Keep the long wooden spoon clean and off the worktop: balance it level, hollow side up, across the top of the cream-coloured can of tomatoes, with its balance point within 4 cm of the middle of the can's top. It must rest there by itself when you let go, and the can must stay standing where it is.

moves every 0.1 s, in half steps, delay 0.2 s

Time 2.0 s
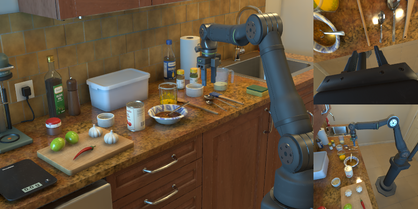C520 R553650696500600500574500568050

R490558518
R496534510
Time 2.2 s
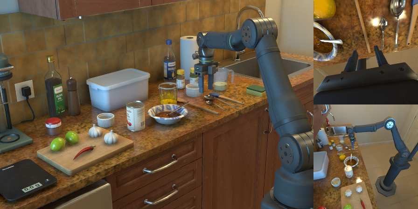C520 R551659699500600500574500568050

R498516504
hold
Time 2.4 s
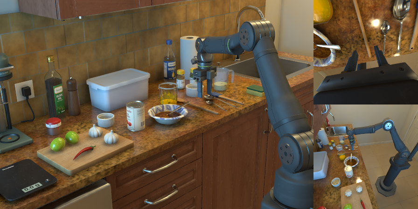C520 R551662700500600500574500568050

hold
R500500500
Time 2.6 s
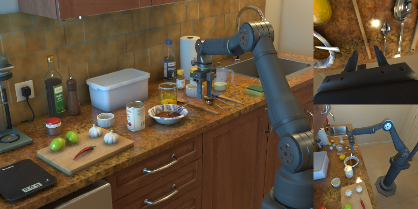C520 R551663700500600500574500568050

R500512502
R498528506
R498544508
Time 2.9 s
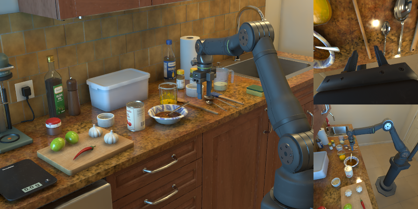C520 R551664700500600500574500568050

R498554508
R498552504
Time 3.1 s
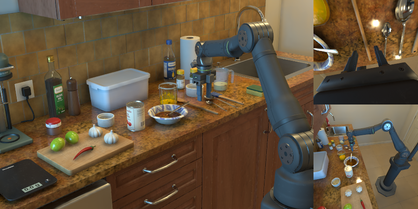C520 R550668701500600500574500568050

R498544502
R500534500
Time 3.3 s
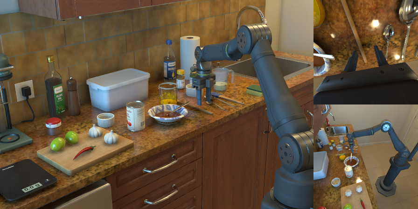C520 R550673702500600500574500568050

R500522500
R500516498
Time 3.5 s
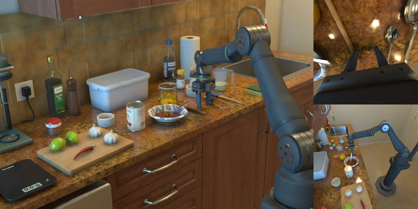C520 R550677702500600500574500568050

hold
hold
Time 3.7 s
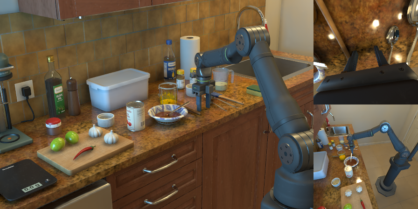C520 R550678701500600500574500568050

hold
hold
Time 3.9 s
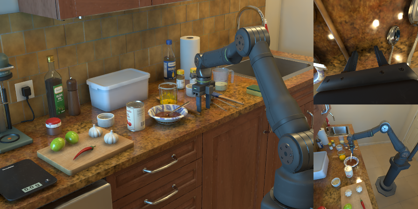C520 R550679701500600500574500568050

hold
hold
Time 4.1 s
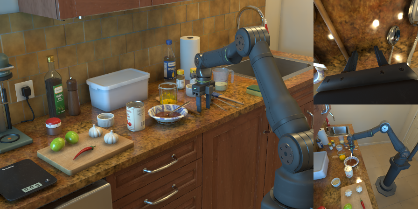C520 R550679701500600500574500568050

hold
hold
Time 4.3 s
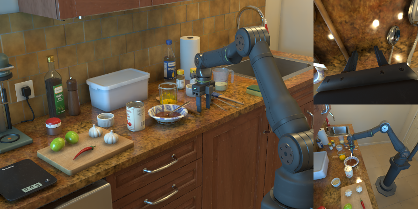C520 R550679701500600500574500568050

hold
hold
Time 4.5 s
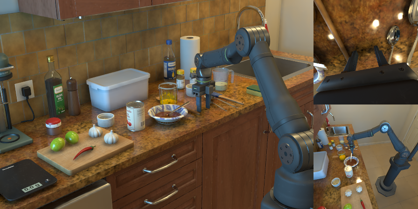C520 R550679701500600500574500568050

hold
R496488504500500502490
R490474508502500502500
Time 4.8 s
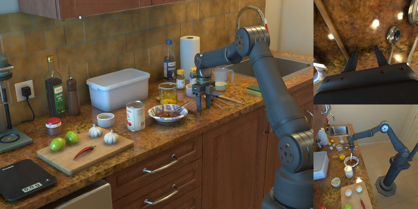C520 R550679701500600500574500568050

R478462513510502508500
R466460517520504516500
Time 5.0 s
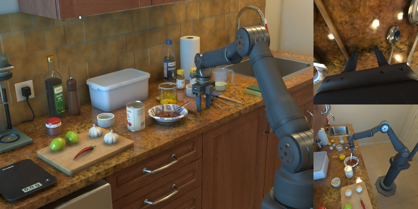C520 R550677702499600500574500568050

R456468519525504523500
R448482515525504523500
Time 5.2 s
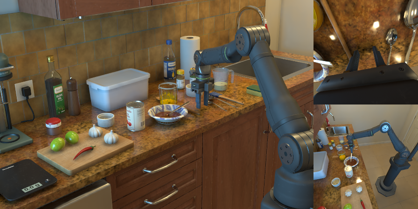C520 R547673703496600505574500567040

R442492507524504521500
R444500497520504518500
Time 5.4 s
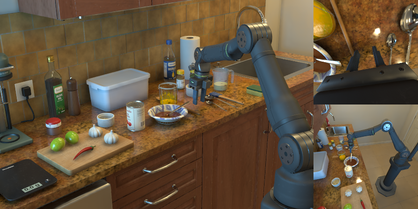C520 R542670705488598514575500566040

R452512489514502512500
R466522483
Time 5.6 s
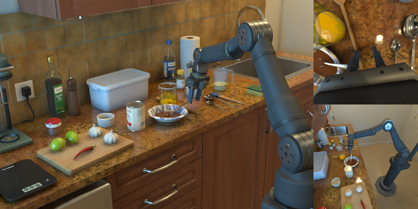C520 R536670706482596522576500565040

R482530488
R492530494
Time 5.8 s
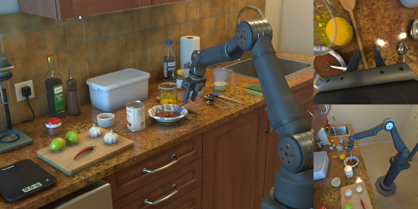C520 R531671705478594526577500564040

R498528500
R498518500
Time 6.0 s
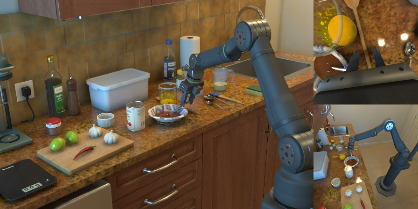C520 R530674703478594526577500564040

R500510500
hold
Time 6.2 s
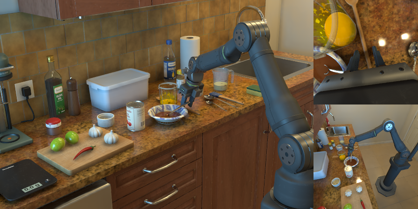C520 R529677703478594526577500564040

hold
hold
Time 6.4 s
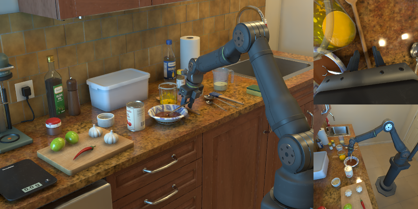C520 R529678703478594526577500564040

R500500500500500500460
hold
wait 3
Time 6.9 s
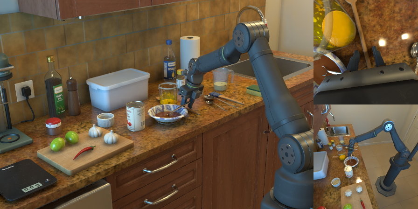C520 R529678703478594526577500564040

hold
hold
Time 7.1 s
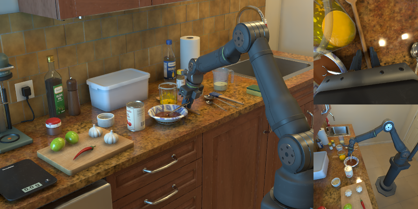C520 R529678703478594526577500564012

hold
R504492502
R508478506
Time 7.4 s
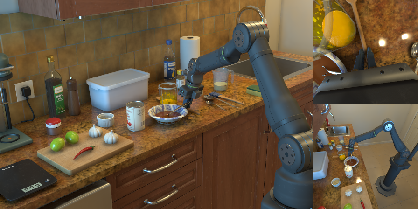C520 R529678703478594526577500564011

R512454512
R516432516
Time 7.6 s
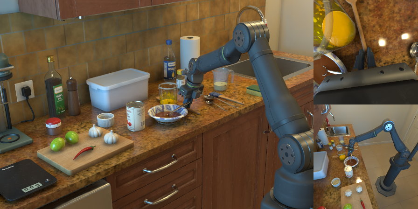C520 R530676704478594526577500564011

R518410516
R514396512
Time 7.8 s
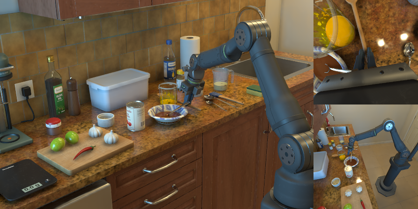C520 R532667706478594526577500564011

R508386506
R500390496
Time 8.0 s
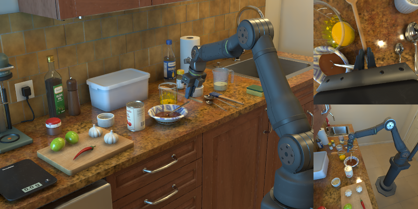C520 R534655707478594526577500564011

R485402474
R463428443
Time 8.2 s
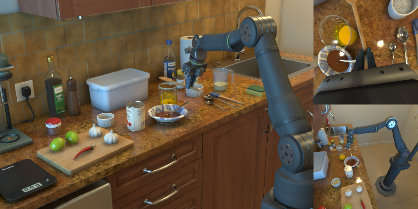C520 R534647707478594526577500564011

R446460419
R438482405500500502500
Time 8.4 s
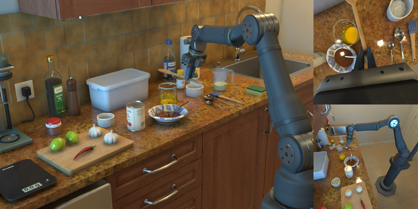C520 R530639702478594526577500564011

R436496402
R436500400
